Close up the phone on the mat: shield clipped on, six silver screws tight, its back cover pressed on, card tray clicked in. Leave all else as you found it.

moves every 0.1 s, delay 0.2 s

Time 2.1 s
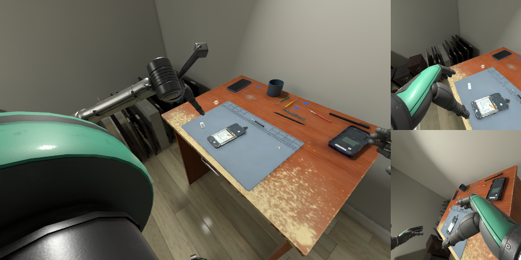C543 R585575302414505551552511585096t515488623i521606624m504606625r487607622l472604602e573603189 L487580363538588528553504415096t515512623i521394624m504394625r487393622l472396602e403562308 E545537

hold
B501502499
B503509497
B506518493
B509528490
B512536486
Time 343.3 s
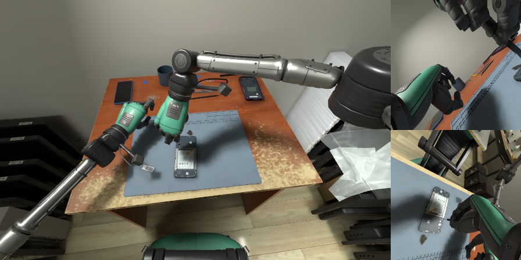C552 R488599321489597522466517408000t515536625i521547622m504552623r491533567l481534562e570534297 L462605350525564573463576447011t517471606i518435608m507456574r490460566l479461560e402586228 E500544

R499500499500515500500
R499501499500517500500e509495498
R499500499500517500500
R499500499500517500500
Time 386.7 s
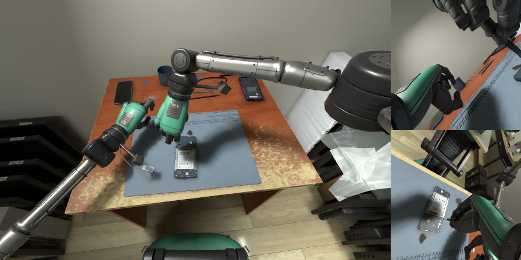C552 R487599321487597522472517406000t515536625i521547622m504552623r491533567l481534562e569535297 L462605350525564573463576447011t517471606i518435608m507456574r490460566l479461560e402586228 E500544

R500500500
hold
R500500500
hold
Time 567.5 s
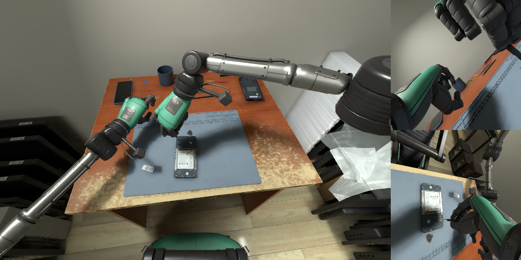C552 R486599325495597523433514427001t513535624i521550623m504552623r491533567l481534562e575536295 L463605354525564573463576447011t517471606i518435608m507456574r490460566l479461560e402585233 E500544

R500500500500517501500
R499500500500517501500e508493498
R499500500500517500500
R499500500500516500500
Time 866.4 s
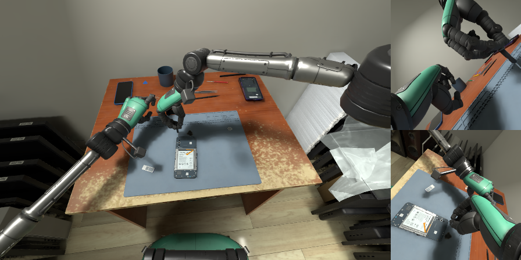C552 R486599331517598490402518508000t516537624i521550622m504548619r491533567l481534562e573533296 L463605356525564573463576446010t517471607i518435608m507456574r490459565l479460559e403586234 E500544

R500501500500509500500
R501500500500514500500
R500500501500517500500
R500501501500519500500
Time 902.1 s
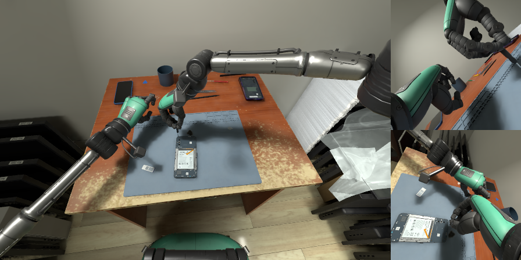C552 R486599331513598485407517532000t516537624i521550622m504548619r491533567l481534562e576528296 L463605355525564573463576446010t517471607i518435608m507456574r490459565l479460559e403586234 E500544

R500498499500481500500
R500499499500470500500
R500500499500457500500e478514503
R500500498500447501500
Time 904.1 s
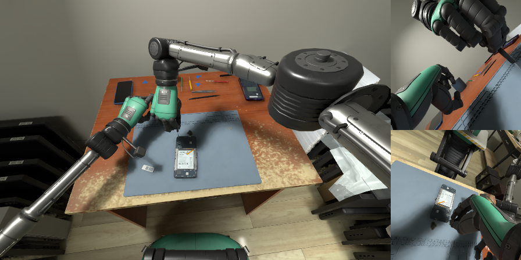C552 R487599332513598514480517403000t516537624i521550622m504548619r491533567l481534562e543535297 L463605355525564573463576446010t517471607i518435608m507456574r490459565l479460559e403586234 E500544

R500500500500503500500
hold
hold
R501499500
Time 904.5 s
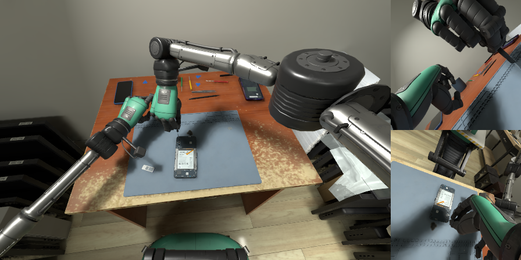C552 R487599332513598514477517404000t516537624i521550622m504548619r491533567l481534562e543535297 L463605355525564573463576446010t517471607i518435608m507456574r490459565l479460559e403586234 E500544

hold
R500499500500501500500
R500500500500503500500
R500500500500503500500
hold
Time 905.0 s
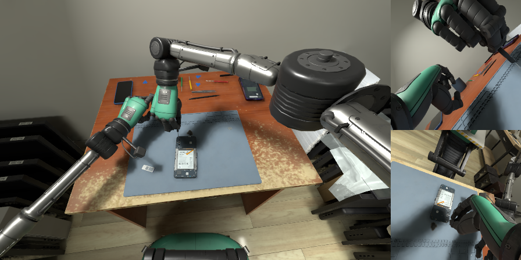C552 R487599332514598514475517404000t516537624i521550622m504548619r491533567l481534562e544535297 L463605355525564573463576446010t517471607i518435608m507456574r490459565l479460559e403586234 E500544

hold
R500499499500502500500
R500499499500504500500
hold
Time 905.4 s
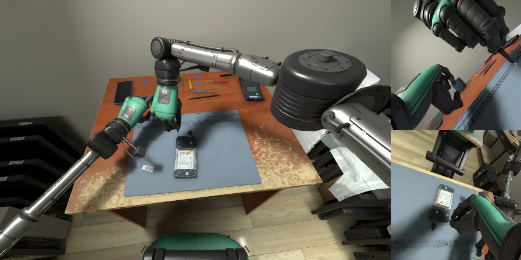C552 R487599332514598513474517405000t516537624i521550622m504548619r491533567l481534562e544535297 L463605355525564573463576446010t517471607i518435608m507456574r490459565l479460559e403586233 E500544

R500500500
hold
hold
R500500500500502500500
R500500500500504500500
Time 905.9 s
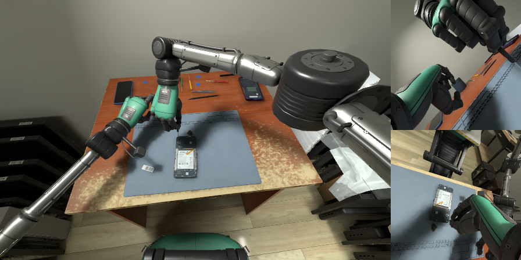C552 R487599332514598513471517406000t516537624i521550622m504548619r491533567l481534562e545535297 L463605355525564573463576446010t517471607i518435608m507456574r490459565l479460559e403586234 E500544

hold
hold
hold
R500500500
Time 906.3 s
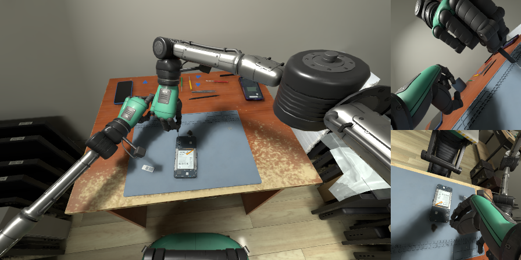C552 R487599332515598512467517407000t516537624i521550622m504548619r491533567l481534562e546535297 L463605355525564573463576446010t517471607i518435608m507456574r490459565l479460559e403586234 E500544

hold
hold
hold
hold
hold
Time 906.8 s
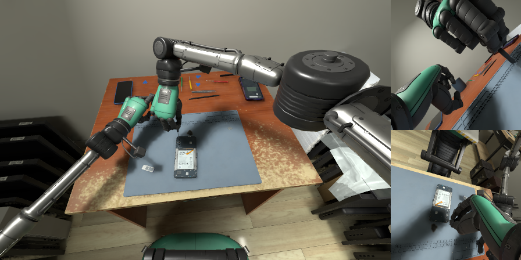C552 R487599332515598512467517407000t516537624i521550622m504548619r491533567l481534562e546536297 L463605355525564573463576446010t517471607i518435608m507456574r490459565l479460559e403586234 E500544

R500499500
R500498500500501500500
R500499500500502500500
R500500499500503500500
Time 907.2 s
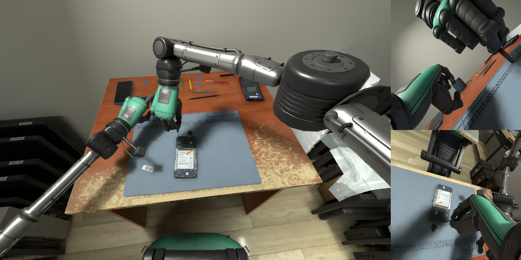C552 R487599332515598512467517407000t516537624i521550622m504548619r491533567l481534562e546535297 L463605355525564573463576446010t517471607i518435608m507456574r490459565l479460559e403586234 E500544

R500500499
hold
R500500500500501500500
hold
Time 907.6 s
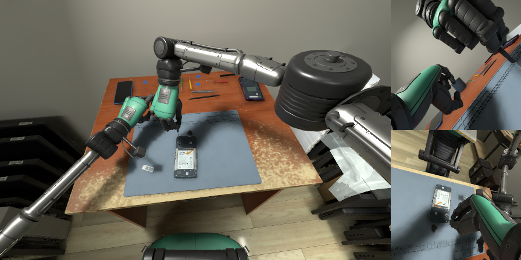C552 R487599332515598512465517408000t516537624i521550622m504548619r491533567l481534562e546536297 L463605355525564573463576446010t517471607i518435608m507456574r490459565l479460559e403586234 E500544

hold
R500499500
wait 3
R500499499
hold
R500499500
hold
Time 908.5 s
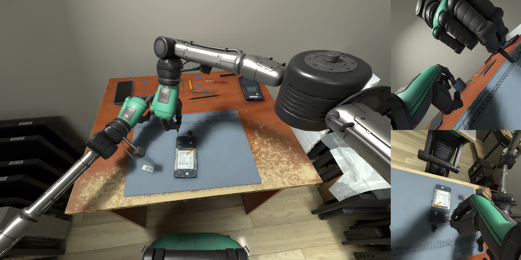C552 R487599332515598512464517408000t516537624i521550622m504548619r491533567l481534562e547536297 L463605355525564573463576446010t517471607i518435608m507456574r490459565l479460559e403586234 E500544

hold
R500500500500502500500
R500500500500503500500
hold
R500499499500501501500
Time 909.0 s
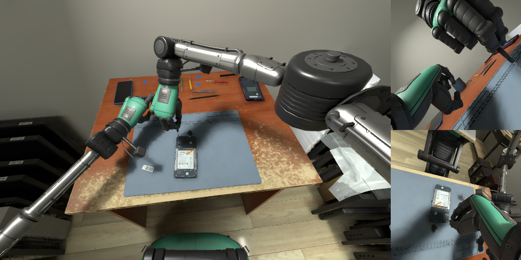C552 R487599332516598511462517409000t516537624i521550622m504548619r491533567l481534562e547536297 L463605355525564573463576446010t517471607i518435608m507456574r490459565l479460559e403586234 E500544

hold
hold
R500500500
R500500500500501499500
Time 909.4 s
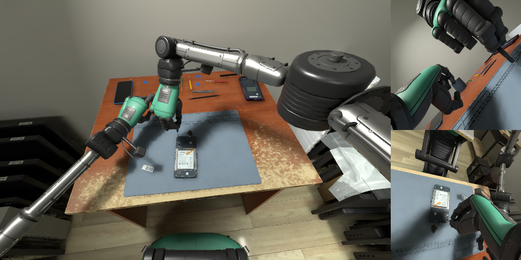C552 R487598332515598511461516409000t516537624i521550622m504548619r491533567l481534562e548536297 L463605355525564573463576446010t517471607i518435608m507456574r490459565l479460559e403586233 E500544

R500500500500503499500
R500500500500504500500
hold
hold
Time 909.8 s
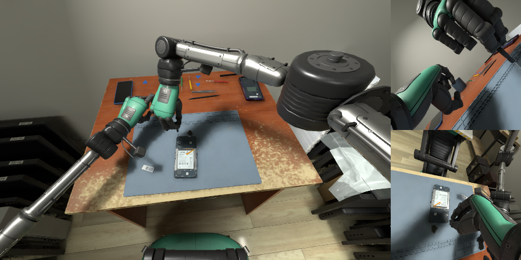C552 R487598332516598511458517411000t516537624i521550622m504548619r491533567l481534562e548536297 L463605355525564573463576446010t517471607i518435608m507456574r490459565l479460559e403586234 E500544

hold
hold
hold
R501500500
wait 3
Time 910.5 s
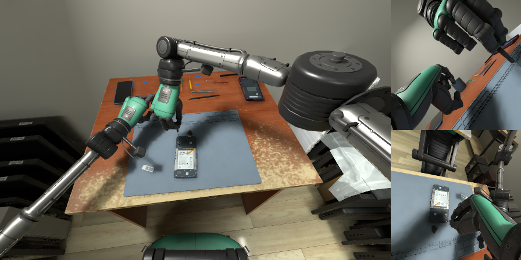C552 R487599332516598511457516411000t516537624i521550622m504548619r491533567l481534562e548536297 L463605355525564573463576446010t517471607i518435608m507456574r490459565l479460559e403586234 E500544

hold
R500501499
hold
R500501500
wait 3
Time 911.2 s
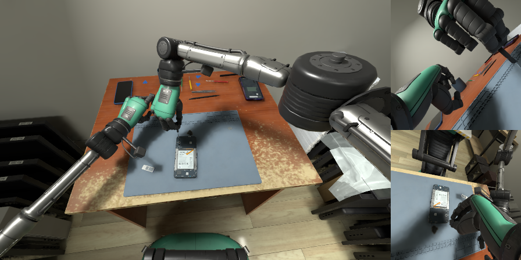C552 R487599332516598511457516411000t516537624i521550622m504548619r491533567l481534562e548536297 L463605355525564573463576446010t517471607i518435608m507456574r490459565l479460559e403586234 E500544

R500499500
hold
R500498500500501500500
hold
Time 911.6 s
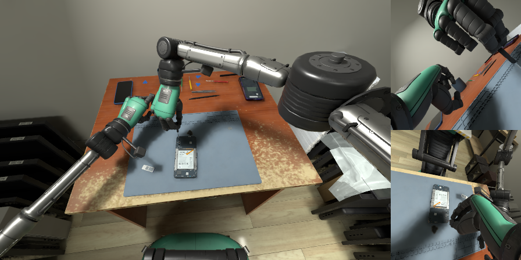C552 R487599332516598511457516411000t516537624i521550622m504548619r491533567l481534562e548536297 L463605355525564573463576446010t517471607i518435608m507456574r490459565l479460559e403586234 E500544

R500499500500502500500
R500500500500502500500
R500500500500502500500
hold
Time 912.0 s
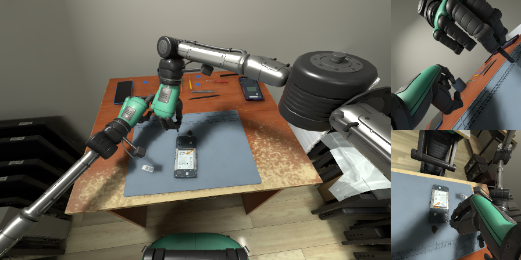C552 R487599332516598510455516412000t516537624i521550622m504548619r491533567l481534562e549536297 L463605355525564573463576446010t517471607i518435608m507456574r490459565l479460559e403586234 E500544

hold
R500500499500502500500
R500500499500504500500
hold
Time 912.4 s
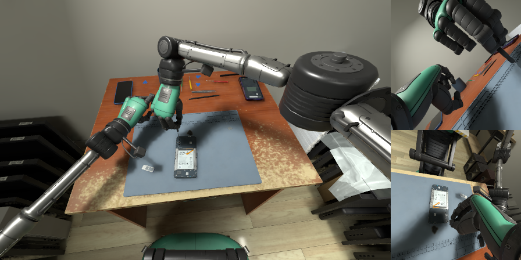C552 R487599332516598510453516413000t516537624i521550622m504548619r491533567l481534562e549536297 L463605355525564573463576446010t517471607i518435608m507456574r490459565l479460559e403586234 E500544

hold
R500499500
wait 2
R500500500500502500500
R500500500500503500500
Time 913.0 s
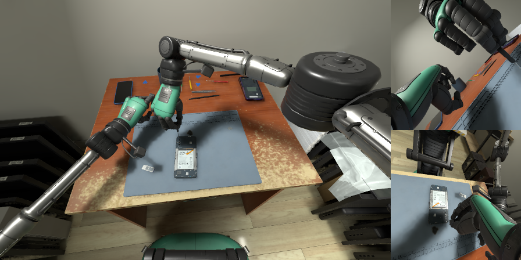C552 R487599332516598509451516414000t516537624i521550622m504548619r491533567l481534562e550536298 L463605355525564573463576446010t517471607i518435608m507456574r490459565l479460559e403586234 E500544

R500500500500503500500
hold
hold
hold
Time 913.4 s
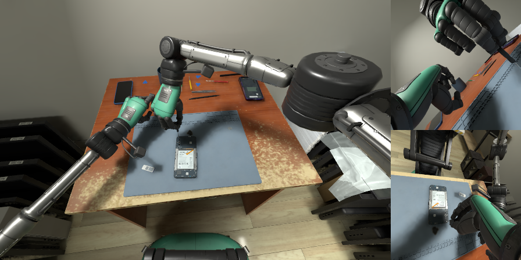C552 R487599332517598509449516416000t516537624i521550622m504548619r491533567l481534562e550536298 L463605355525564573463576446010t517471607i518435608m507456574r490459565l479460559e403586234 E500544

hold
hold
R501501499e500497500
hold
R500500500
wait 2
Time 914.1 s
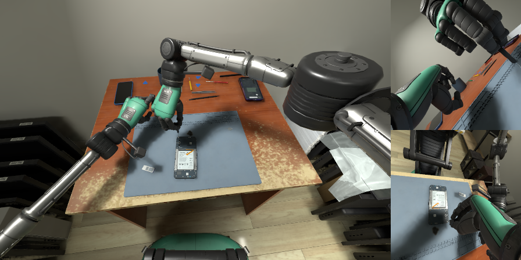C552 R487599332517598509449516416000t516537624i521550622m504548619r491533567l481534562e550536298 L463605356525564573463576446010t517471607i518435608m507456574r490459565l479460559e403586234 E500544

hold
R500499500
R500498500
R500498500500501500500
R500499500500502500500
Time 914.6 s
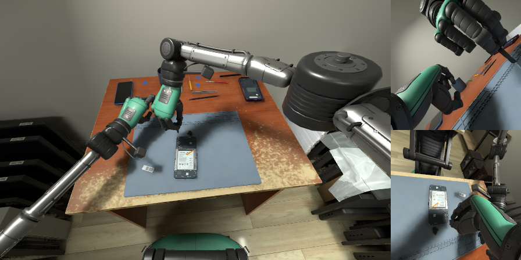C552 R487599332517598509449516416000t516537624i521550622m504548619r491533567l481534562e550536298 L463605356525564573463576446010t517471607i518435608m507456574r490459565l479460559e403586234 E500544

R500500499500503500500
hold
R500500500500501500500
hold
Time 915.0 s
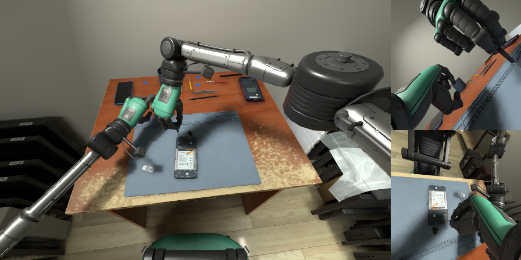C552 R487599332517598508446516417000t516537624i521550622m504548619r491533567l481534562e551536298 L463605356525564573463576446010t517471607i518435608m507456574r490459565l479460559e403586234 E500544

hold
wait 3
R500501500
hold
hold
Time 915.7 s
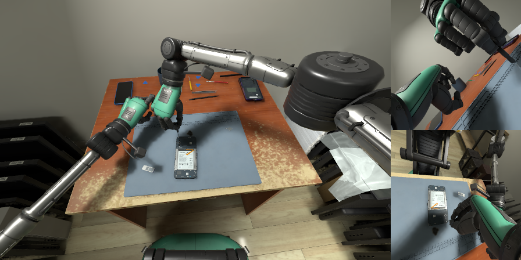C552 R487599332517598508446516417000t516537624i521550622m504548619r491533567l481534562e551536298 L463605356525564573463576446010t517471607i518435608m507456574r490459565l479460559e403586234 E500544

hold
R501499499
hold
R500498500500501500500
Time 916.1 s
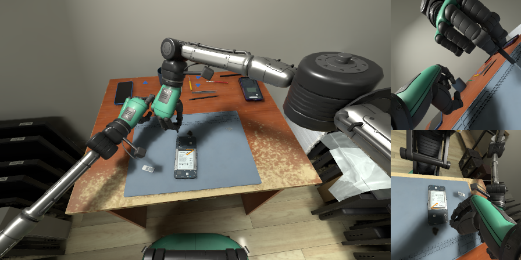C552 R487599332517598508446516417000t516537624i521550622m504548619r491533567l481534562e551536298 L463605356525564573463576446010t517471607i518435608m507456574r490459565l479460559e403586234 E500544

R500499500500502500500
R500499500500503500500
R500500500500503500500
hold
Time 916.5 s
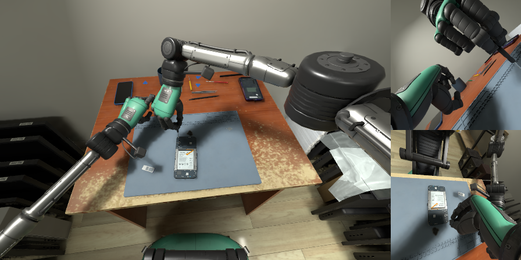C552 R487599332517598508444516419000t516537624i521550622m504548619r491533567l481534562e552536298 L463605356525564573463576446010t517471607i518435608m507456574r490459565l479460559e403586234 E500544

hold
hold
R500500499500502500500
R500500499500503500500
R501499500500503500500
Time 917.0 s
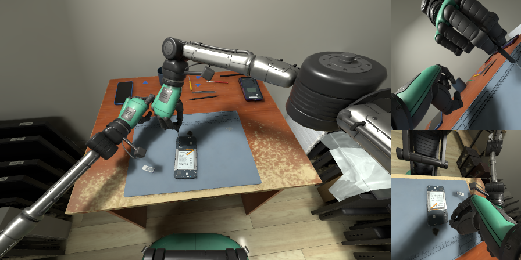C552 R487599332517598508443516420000t516537624i521550622m504548619r491533567l481534562e552536298 L463605356525564573463576446010t517471607i518435608m507456574r490459565l479460559e403586234 E500544

hold
hold
hold
R500500500500502500500
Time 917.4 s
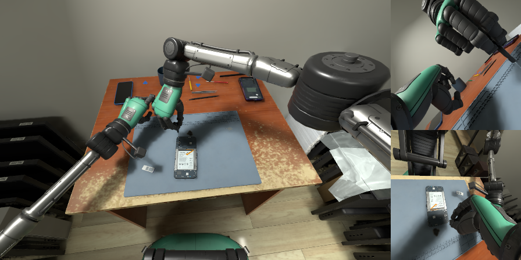C552 R487599332518598507440516422000t516537624i521550622m504548619r491533567l481534562e553536298 L463605356525564573463576446010t517471607i518435608m507456574r490459565l479460559e403586234 E500544

R500500500500504500500
hold
hold
hold
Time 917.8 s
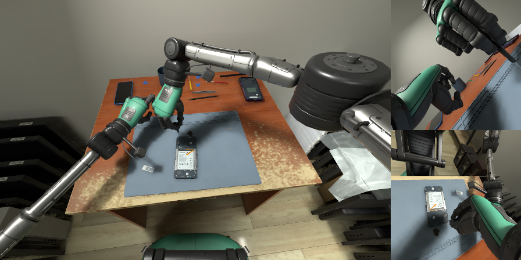C552 R487599332518598506437516424000t516537624i521550622m504548619r491533567l481534562e554536298 L463605356525564573463576446010t517471607i518435608m507456574r490459565l479460559e403586234 E500544

R499500499500502500500
R500500499500503500500
R500500500500503500500
R500499500
hold
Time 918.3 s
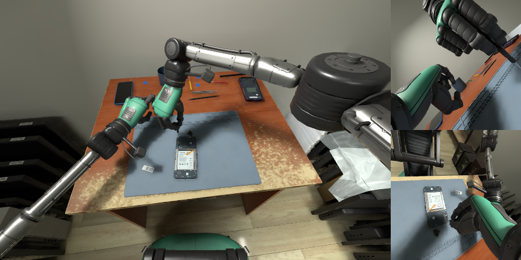C552 R487599332518598506435516425000t516537624i521550622m504548619r491533567l481534562e555537298 L463605356525564573463576446010t517471607i518435608m507456574r490459565l479460559e403586234 E500544

hold
hold
R500500500500502500500
R500500500500503500500
R500500500500503500500
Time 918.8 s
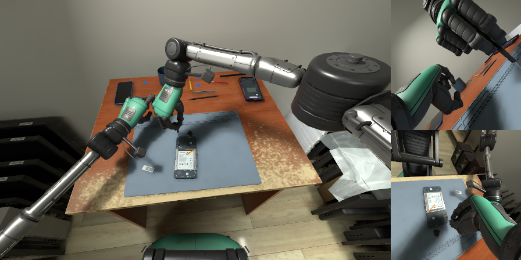C552 R487599332518598506435516426000t516537624i521550622m504548619r491533567l481534562e555537298 L463605356525564573463576446010t517471607i518435608m507456574r490459565l479460559e403586234 E500544

hold
hold
R500499500500502500500
R500499500500503500500
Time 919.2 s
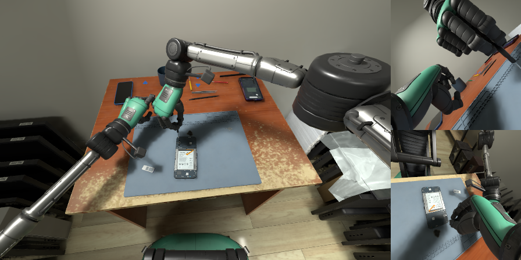C552 R487599332518598505432516428000t516537624i521550622m504548619r491533567l481534562e555537298 L463605356525564573463576446010t517471607i518435608m507456574r490459565l479460559e403586234 E500544

R500499500500503500500
hold
hold
R500500500500502500500
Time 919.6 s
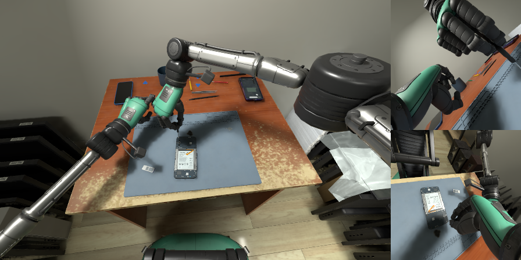C552 R487599332519598504430516431000t516537624i521550622m504548619r491533567l481534562e556537298 L463605356525564573463576446010t517471607i518435608m507456574r490459565l479460559e403586234 E500544

R500500500500503500500
hold
R500499499500501500500
hold
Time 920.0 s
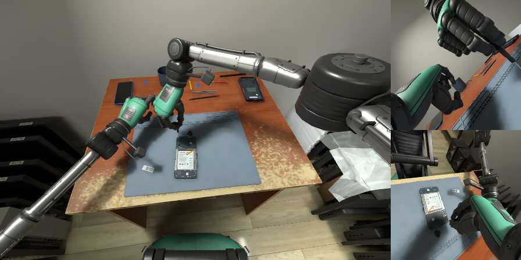C552 R487599332519598504428516433000t516537624i521550622m504548619r491533567l481534562e557537298 L463605356525564573463576446010t517471607i518435608m507456574r490459565l479460559e403586234 E500544

hold
hold
R500500500500501500500
hold
R500499500500498500500
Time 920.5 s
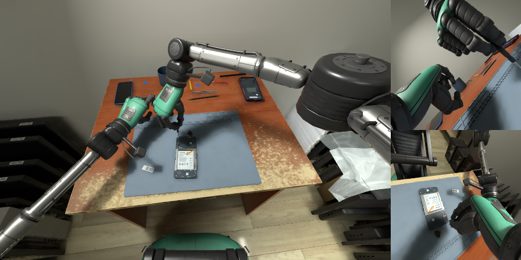C552 R487599332519598504427516434000t516537624i521550622m504548619r491533567l481534562e557537298 L463605356525564573463576446010t517471607i518435608m507456574r490459565l479460559e403586234 E500544

R500498500500492500500
R500498499500484500500e488496500
R500499499500477500500
R501499500500469500500
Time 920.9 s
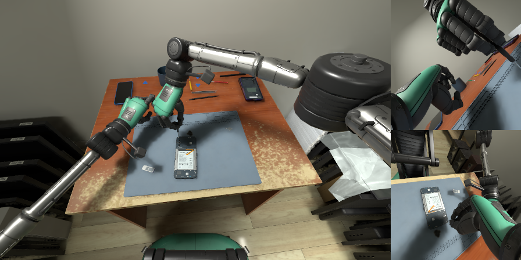C552 R487599332518598505435516426000t516537624i521550622m504548619r491533567l481534562e554536298 L463605356525564573463576446010t517471607i518435608m507456574r490459565l479460559e403586234 E500544

R501499500500463500500
R501500499500464500500
R501500499500471500500
hold
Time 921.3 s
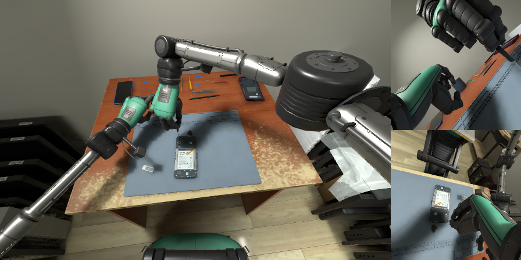C552 R487598332513598513479516403000t516537624i521550622m504548619r491533567l481534562e544536297 L463605355525564573463576446010t517471607i518435608m507456574r490459565l479460559e403586233 E500544

R500500501501498500500e498496500
R500501501501505500500
R500501500500506500500
R500501499499505500500
